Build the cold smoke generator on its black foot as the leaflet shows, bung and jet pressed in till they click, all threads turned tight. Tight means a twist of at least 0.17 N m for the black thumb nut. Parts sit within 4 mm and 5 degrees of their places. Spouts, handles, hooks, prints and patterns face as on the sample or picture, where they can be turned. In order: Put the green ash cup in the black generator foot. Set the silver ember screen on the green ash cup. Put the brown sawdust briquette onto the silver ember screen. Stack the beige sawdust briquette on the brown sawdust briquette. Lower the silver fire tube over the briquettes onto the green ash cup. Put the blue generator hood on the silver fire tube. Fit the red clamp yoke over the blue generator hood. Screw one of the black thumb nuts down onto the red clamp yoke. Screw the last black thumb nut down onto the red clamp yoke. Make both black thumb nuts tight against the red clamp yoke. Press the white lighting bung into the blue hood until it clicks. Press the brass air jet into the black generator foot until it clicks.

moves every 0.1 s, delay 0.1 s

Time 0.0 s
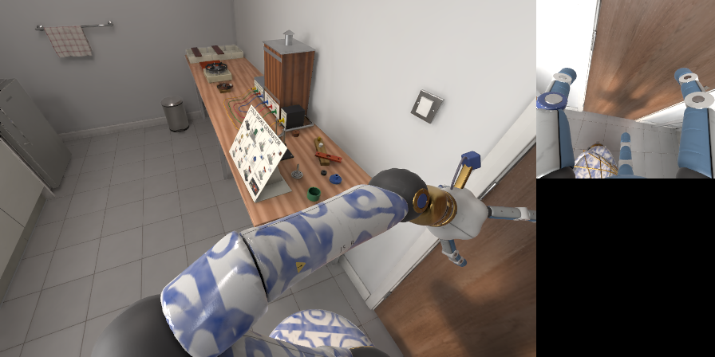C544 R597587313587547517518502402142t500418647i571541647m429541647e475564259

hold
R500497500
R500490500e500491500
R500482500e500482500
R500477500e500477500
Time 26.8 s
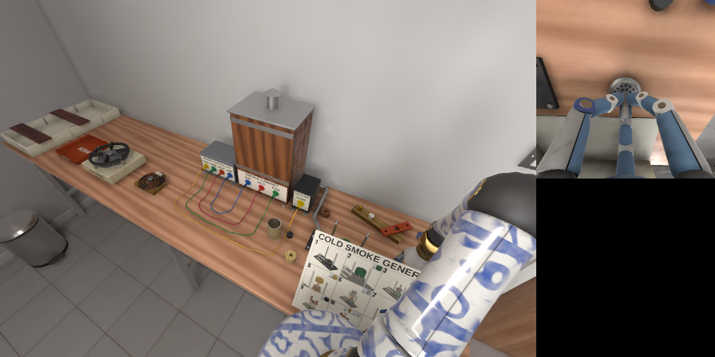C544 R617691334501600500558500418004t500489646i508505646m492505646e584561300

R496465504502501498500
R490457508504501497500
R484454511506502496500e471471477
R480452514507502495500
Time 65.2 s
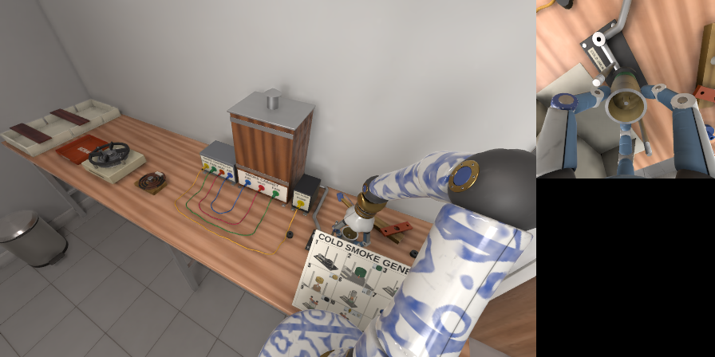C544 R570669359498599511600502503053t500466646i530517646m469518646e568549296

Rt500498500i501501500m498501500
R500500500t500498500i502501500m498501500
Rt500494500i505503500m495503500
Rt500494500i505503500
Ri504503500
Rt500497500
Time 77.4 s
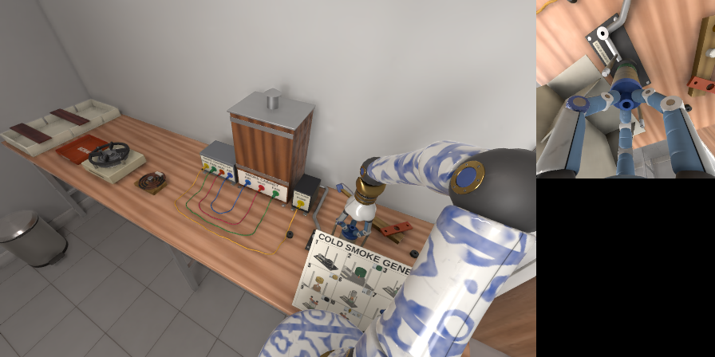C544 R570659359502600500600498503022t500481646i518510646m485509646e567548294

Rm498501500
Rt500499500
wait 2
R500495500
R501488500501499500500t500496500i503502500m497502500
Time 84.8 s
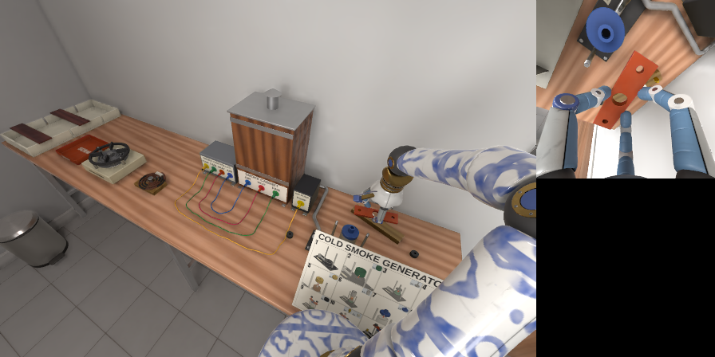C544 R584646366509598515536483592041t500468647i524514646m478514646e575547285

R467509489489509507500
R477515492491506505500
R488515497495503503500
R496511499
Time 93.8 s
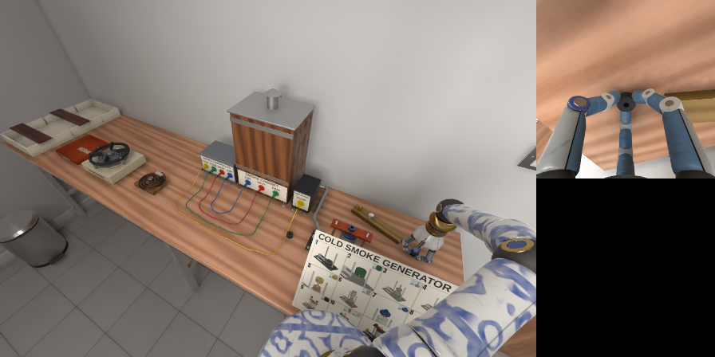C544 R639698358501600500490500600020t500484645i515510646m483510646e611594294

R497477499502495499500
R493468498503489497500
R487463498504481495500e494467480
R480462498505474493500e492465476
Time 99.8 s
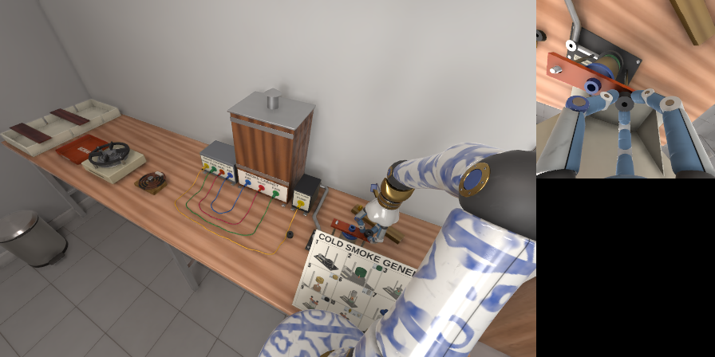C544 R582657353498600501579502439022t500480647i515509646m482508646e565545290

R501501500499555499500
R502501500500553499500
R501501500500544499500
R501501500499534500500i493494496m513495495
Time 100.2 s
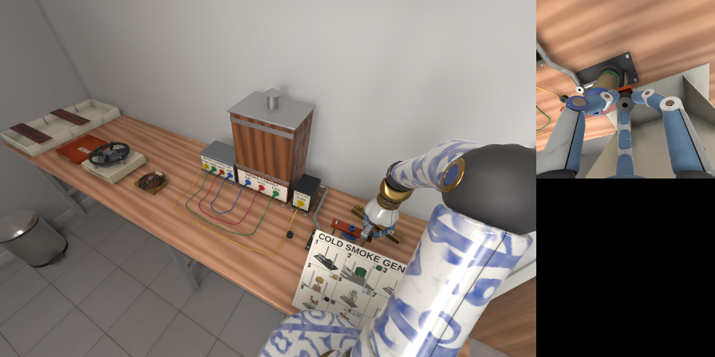C544 R582657353500600502510502401022t500482646i515510646m481509646e561544292

R502501499499530500500e482500510
R502501500499525500500t500505498i495495498m509496497e470501515
R501501500500514499500t500501500i499499500m502499499
R502500500500505499500t500499500i500501500m499500500
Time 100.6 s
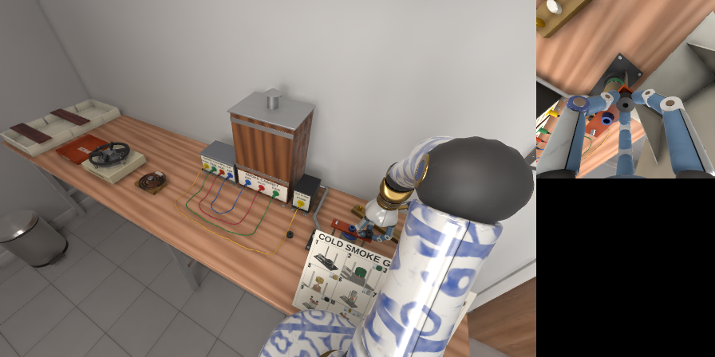C544 R582657353500600502464501407022t500482646i515510646m481510646e553544295

Rt500498500i501501500m498500500
R501501500t500497500
Rt500497500i503501500m499500499
Rt500496500i504502500m497501499
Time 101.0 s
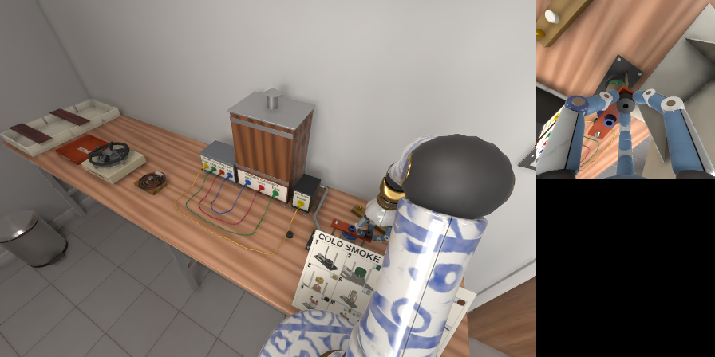C544 R582657353500600502460502408027t500480646i516511646m479511647e551544296

Rt500497500
hold
R499501500t500498500i502500500m500501500
Ri502500500m502500500
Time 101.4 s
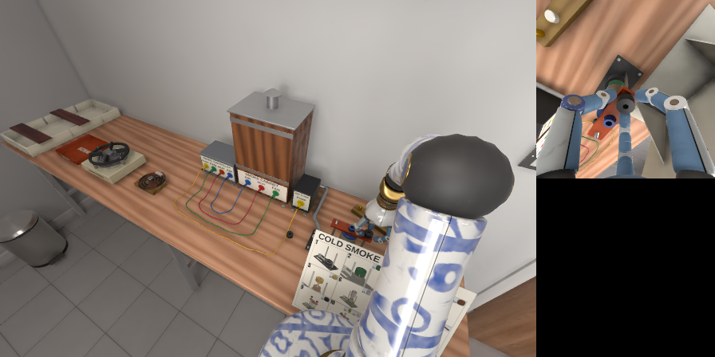C544 R582657353501600502460502408034t500476646i520513646m476512646e551544296

hold
Rt500499500
Ri501500500
R500500500500499500500
R500500500500484500500m500501501
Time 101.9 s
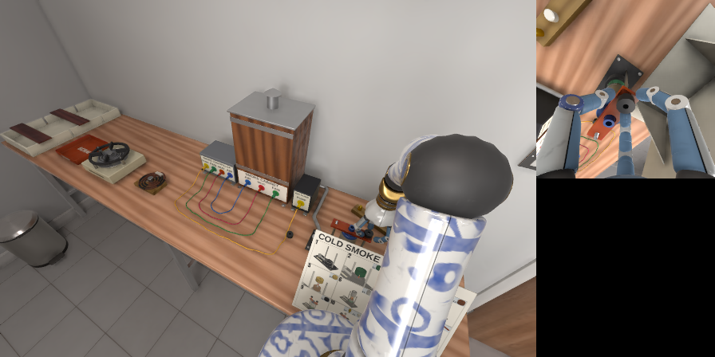C544 R582657353501600502461502408035t500474646i522513646m478512646e551544296

R500500499500462500500
R500499500500449501500
R500499500500445501500
R500500500501445500500
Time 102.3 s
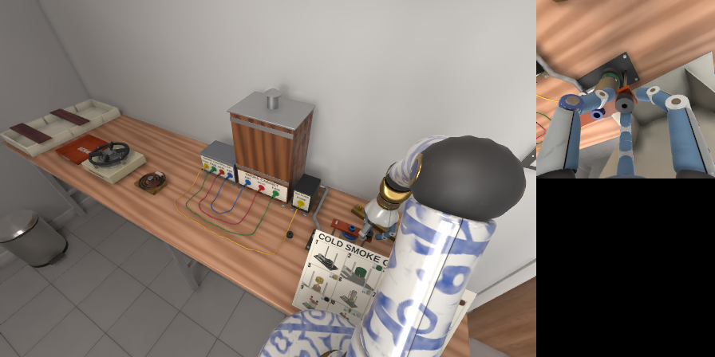C544 R582657353499600501516501401036t500474646i522513646m478513647e553544295

R500500499501445500500
R500500499500445501500
R500500500500445501500
R500500501501445500500
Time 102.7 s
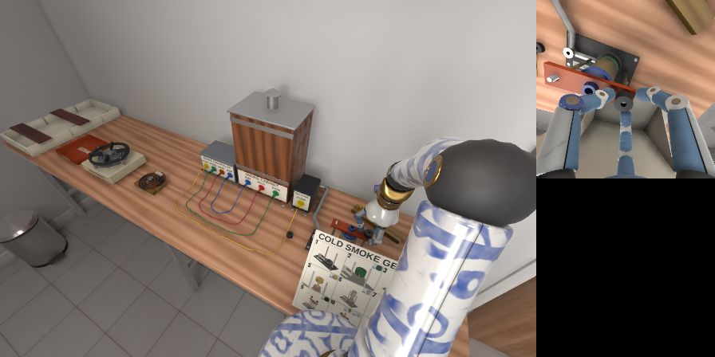C544 R582657353498600500589501454036t500474646i522513646m478513647e558545294

R499499500501445500500
R499499500500445501500
R500500500500445501500
R500500500500445500500
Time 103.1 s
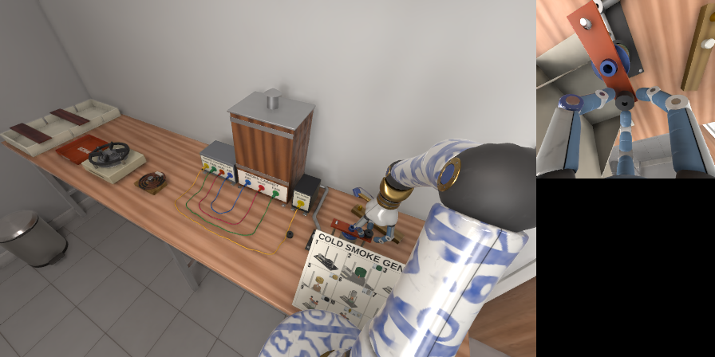C544 R582657353499600499597502524036t500474646i522513646m478513647e561545293

R500500500501445500500e512502496
R500500500501445501500
R500500500500446501500
R499499500500445500500
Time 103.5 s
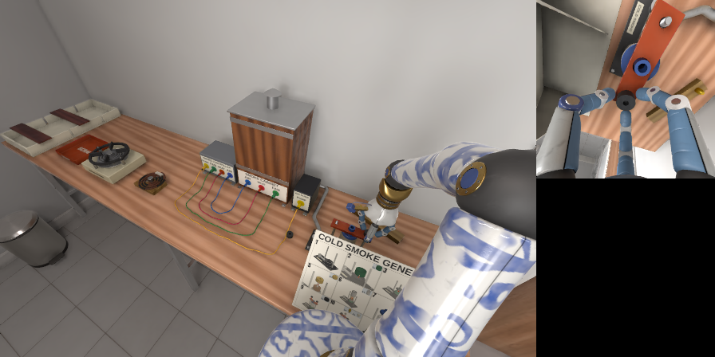C544 R582657353499600499548501588036t500474646i522513646m478513647e565545291

R499499500500445500500
R500500499500445501500
R500500500501445501500e514503494
R500500500501445500500
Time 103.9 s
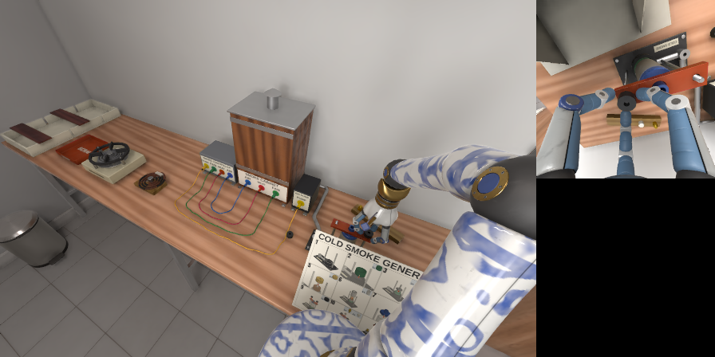C544 R582657353501600498469502595036t500474646i522513646m478513647e569546289

R500500500501446500500
R499500500500446500500
R499500499500445500500
R500499499500445501500e517506492
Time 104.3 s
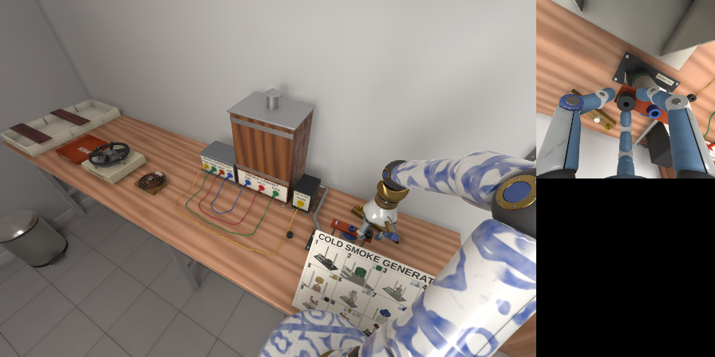C544 R581657353502600500409502542036t500474646i522513646m478513647e575548287

R500499500500445501500t500501500m501499500
R500500500501445500500t500505500i496498500m505497500
R499500500501446500500
R500500500500462500500t500505500i496498500m505497500
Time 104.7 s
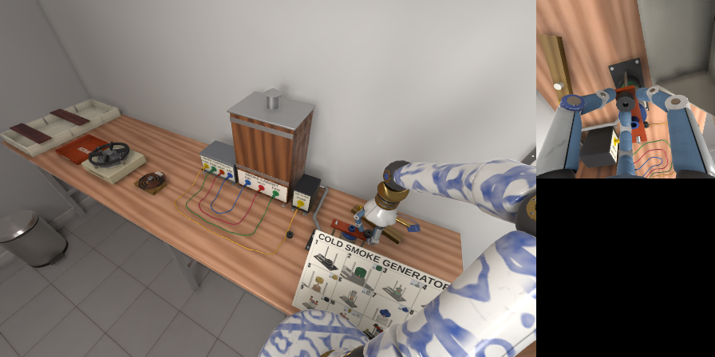C544 R581657353502600501408502462031t500477646i521512646m480512647e582550284

R501500500t500505500i496497500m505497499
R500500500500513500500t500505500i496497500m501499499
R499500499500538500500t500499500i496497500e490495503
R500500500500552500500t500502499i499500499m503498499
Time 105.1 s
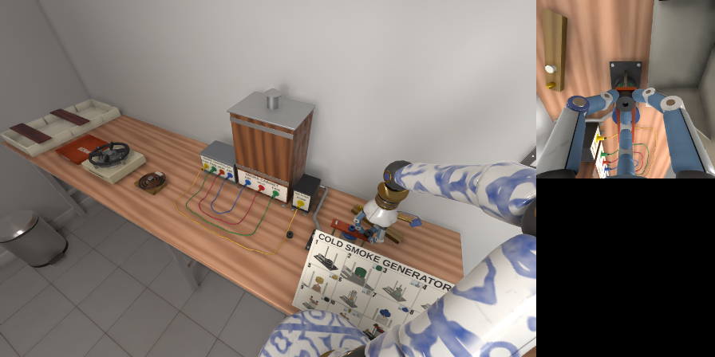C544 R581657353501600501410502455024t500480647i517510647m482511647e584552283

R500500500500555500500t500506497i495498497m507495497
R500500500499555500500t500510496i492496495m511493495
R500500500499555500500t500510496i489494495m512492494
R500500500499555499500m512492494
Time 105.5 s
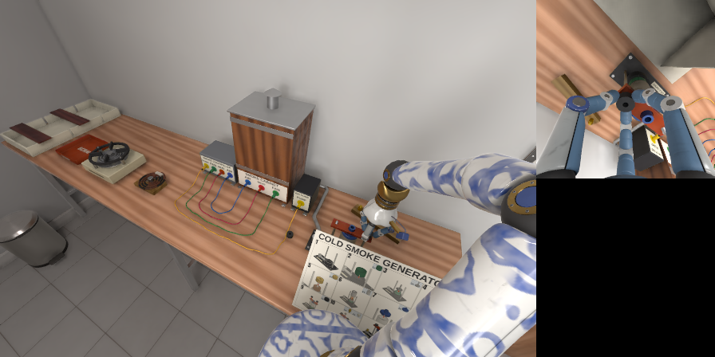C544 R581657353501600500406501535023t500481646i516509646m483511647e577548286

R500499500499555499500
R501499500500555500500
R501500500500555500500e491498504
R501500500499555500500
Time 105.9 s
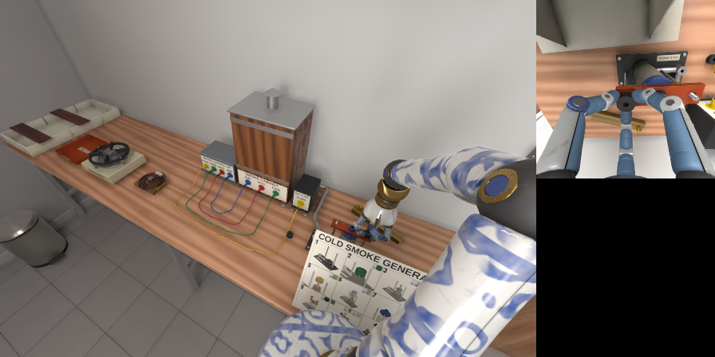C544 R581657353501600499462501592022t500482646i517509646m484511646e571546288

R501500500499555500500
R501500500499555499500
R501500500499555499500
R501500500500555499500
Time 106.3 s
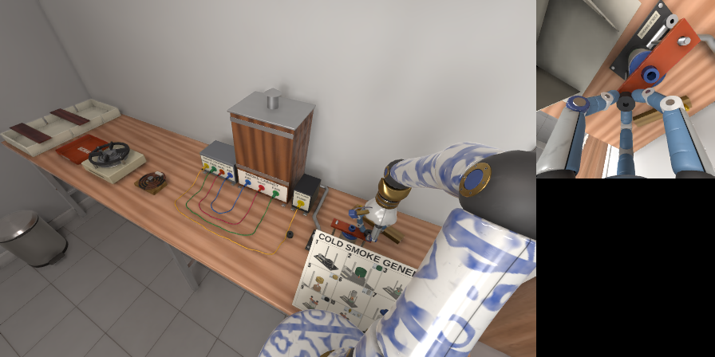C544 R581657353499600498542502591022t500481646i517509646m484511646e567546291

R501499499500555500500
R501500499499555500500i488496495m509491495e494498502
R501500499499555500500
R501500499499555499500
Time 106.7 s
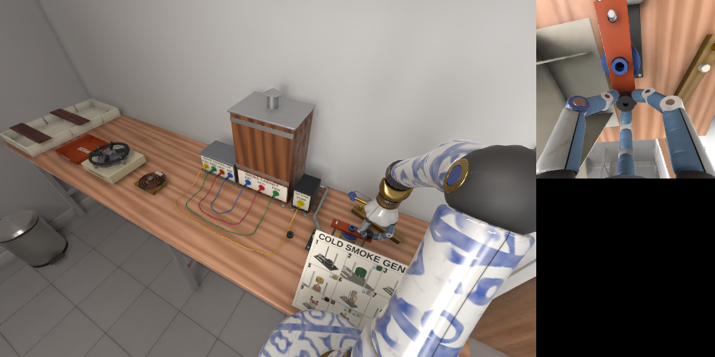C544 R581657353498600499595502531022t500481647i517509646m484510646e562545292

R501500499499555499500
R501500499500555500500
R501500499500555500500
R501500499499555499500
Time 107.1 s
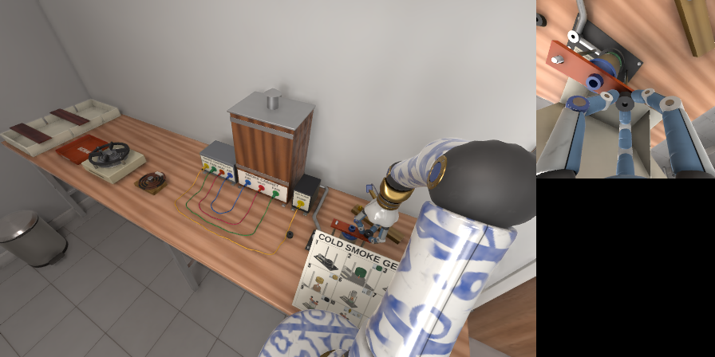C544 R581657353498600501587502451022t500481647i516509646m483509647e558544294

R500500499499555499500i490496495m511494495
R500500499499555500500e492499502
R500500499500555500500
R500500499499554499500
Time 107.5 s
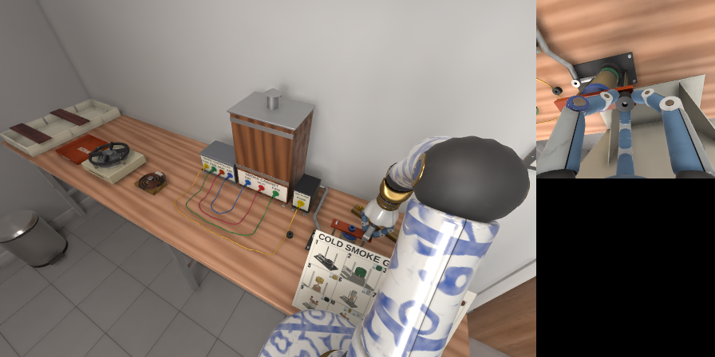C544 R581657353499600502513502401022t500481647i515509646m482509647e553544295

R500500499499554499500t500509496i492496496m511494495
R501500500500539500500t500504498i496498498m505497498e487502506
R501499500500517500500t500499500i499500500m499500500
Ri501500500m499500500
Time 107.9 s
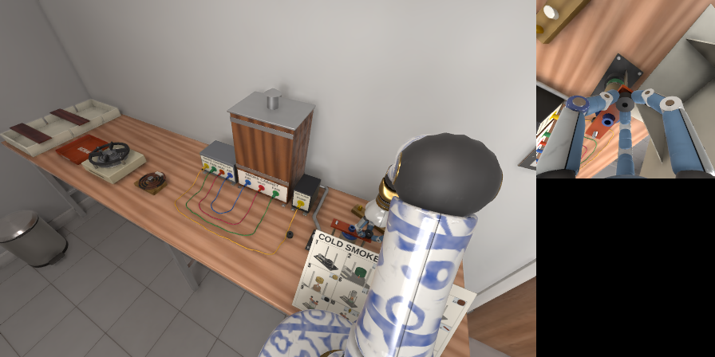C544 R581657353500600502460502408023t500481647i515510646m482510647e549544297

Rt500498500i501501500m499500500
R500500500t500498500i502501500m499501500
R500500500500500500500t500496500i504502500m497501500
Rt500495500i505502500m496503499
R500500500m498502499
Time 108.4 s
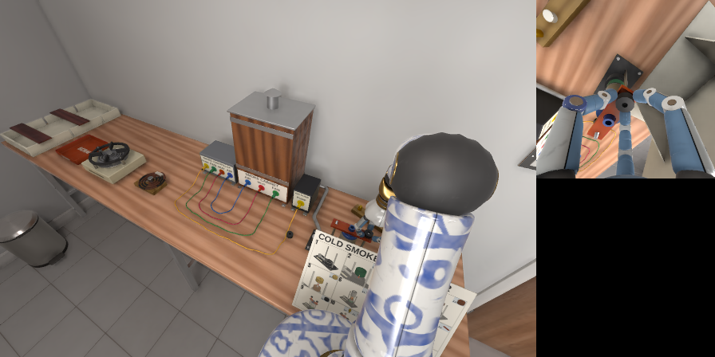C544 R582657353500600501459501409030t500477647i518511646m479511647e548545297

R500500500500499500500t500498500
R500500500500483500500
R500500500500462500500i501501500
R500499500501449500500
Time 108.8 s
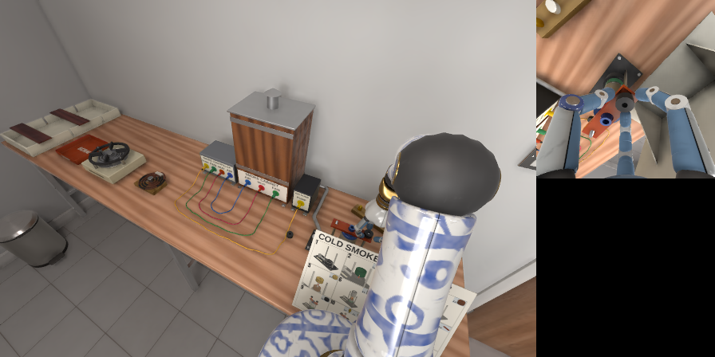C544 R581657353500600501485501401036t500474647i522512646m477513646e549544297

R500499500501445500500
R500500500500445500500
R500500500500445501500
R500500500500445501500
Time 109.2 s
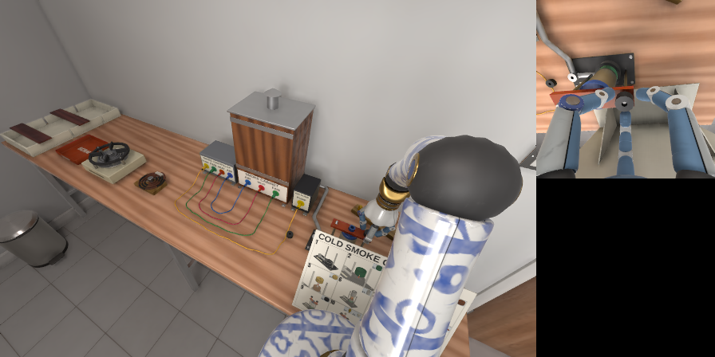C544 R581657353499600501562501422036t500474647i522513646m477513646e554544295

R500500500501445500500
R500500500501445500500
R500499500500445501500
R500500500500445501500
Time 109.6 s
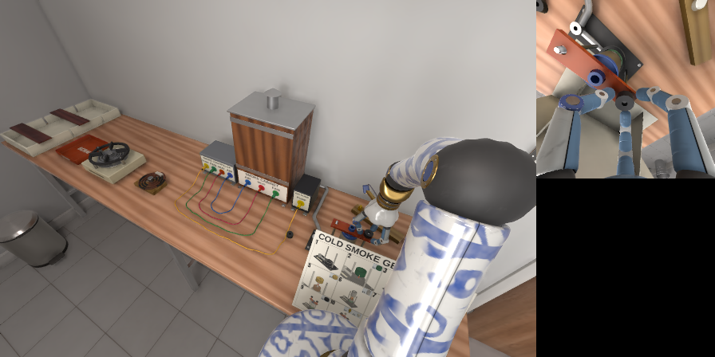C544 R582657353499600500598501482036t500474647i522513646m477513646e556544294

R500500500500445500500
R500499500501445500500
R500499500501445501500
R500500499500445501500e513502496
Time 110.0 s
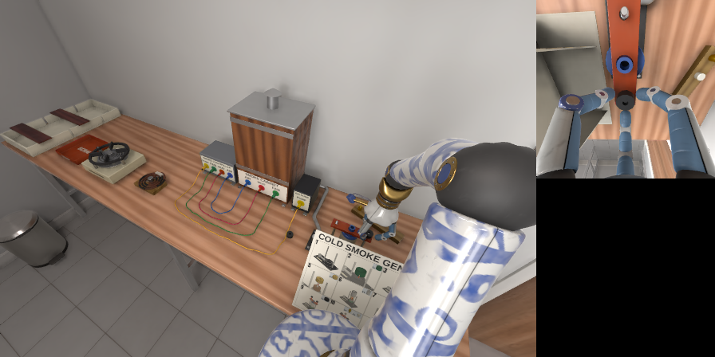C544 R582657353499600499580501560036t500474647i522513646m477513646e560545293

R500500500500445500500
R500500500500445500500
R499500500500445500500
R500500500501445501500
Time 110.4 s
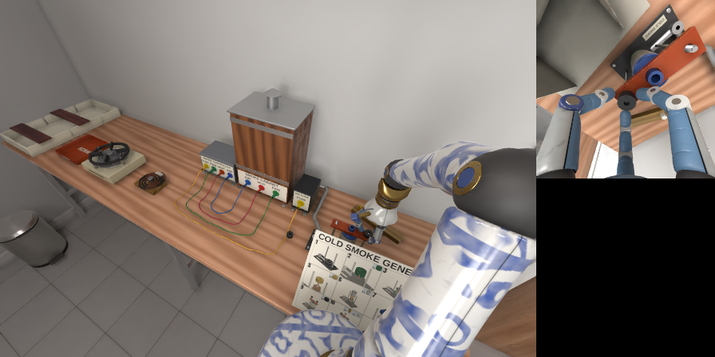C544 R581657353500600498510502599036t500474647i522513646m477513646e565545291

R500500500501445501500
R500499500500445500500
R499499500500445500500
R499500500500445501500e515503493
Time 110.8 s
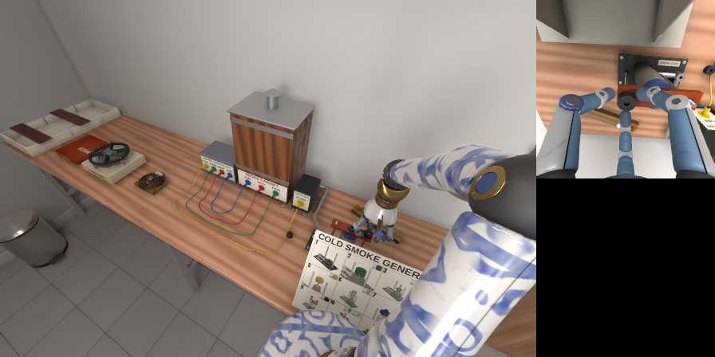C544 R581657353501600499434502575036t500474647i522513646m477513646e569546289

R500500499501445501500
R501500500501445500500
R500500500501445500500t500502500m501500500
R500500500500445500500t500506500i497498500m504498500
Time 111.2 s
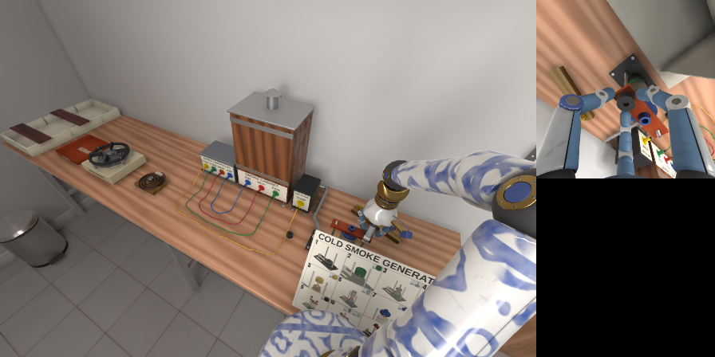C544 R582657353502600500400502502036t500474647i522513646m477513646e575547287

R500500499500446500500
R500500500500462501500t500506500i497498500m504498500
Rt500506500i497498500m504498500
R500500500500513500500t500501499i497498500m504498500
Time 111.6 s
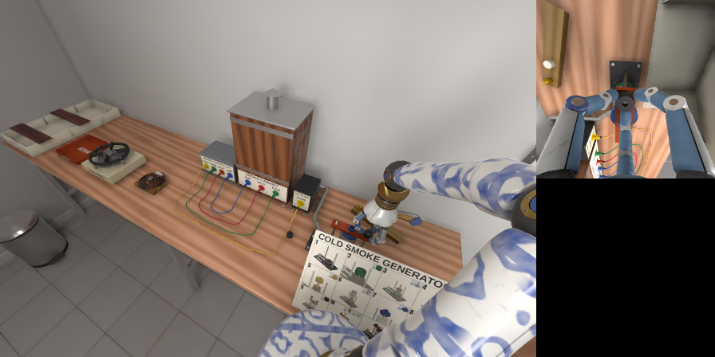C544 R582657353501600501419501442027t500480647i519511646m481511647e580550284

R499500500500538499500i497498501m500499500
R499500499500552499500t500499499i496498500m499500499
R500500500500556500500t500502500i499500500m502498499e487495505
R501500500500555500500t500506498i496498497m507496497
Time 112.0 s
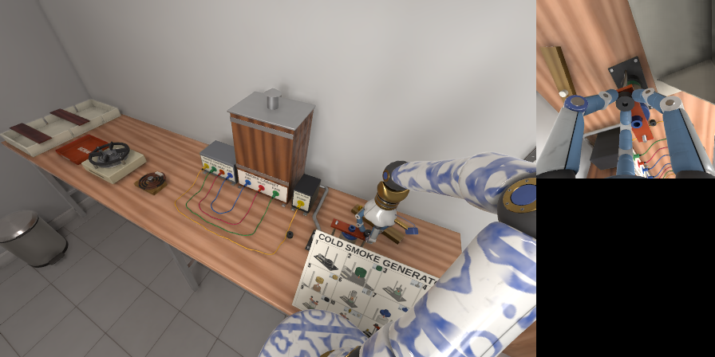C544 R581657353502600500400502495026t500479647i517510647m481511647e576548286

R501499500499555500500t500509497i493496496m511494496
R500499500499555500500t500509496i489493494m512492494
R500500500499555499500
R500499500499555499500
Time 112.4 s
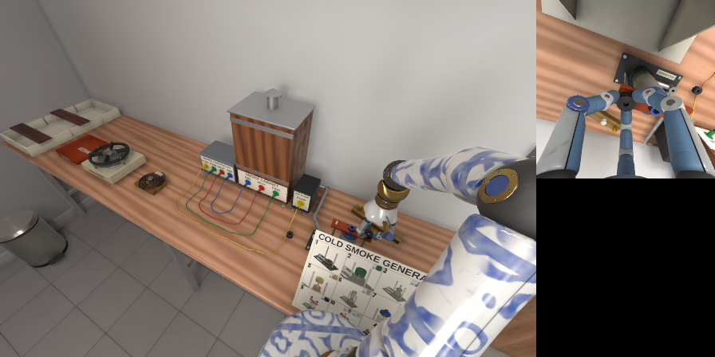C544 R581657353501600499428501570023t500482646i517510646m483511646e571546288

R501499500500555500500m510492495
R501499500500555500500
R501499500499555500500
R501499500499555500500e493499503
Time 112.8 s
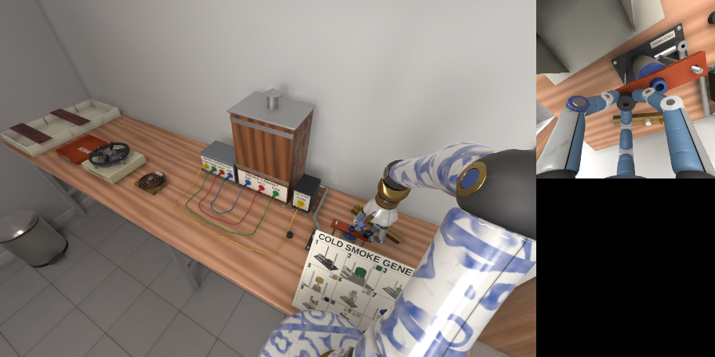C544 R581657353500600499502501600022t500482646i517509646m484511646e566545291

R501499500500555499500
R501499499500555499500
R501499499499555500500
R501500499499555500500
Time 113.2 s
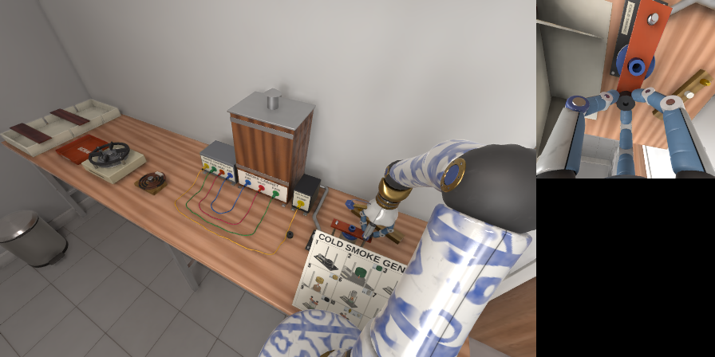C544 R581657353499600499575501566022t500481646i517509646m484510646e562545292

R501500499499555499500i488496494m509492495
R501499499500555499500
R501499499500555500500
R501499499500555500500e494499501
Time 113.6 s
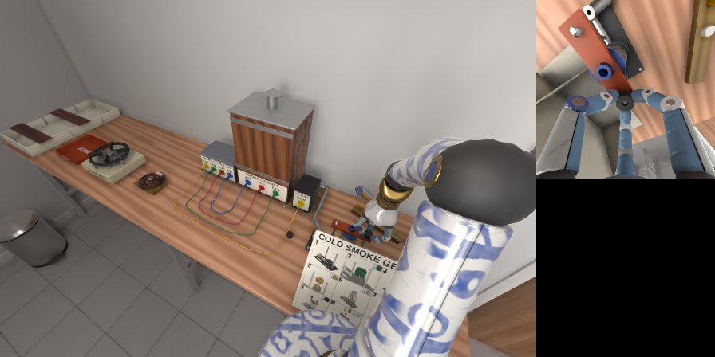C544 R581657353498600500600502490022t500480647i517509646m483509646e557545294

R501499499499555500500
R501499499499555499500i490496495m510494495
R500499499499555499500
R500499499500555499500
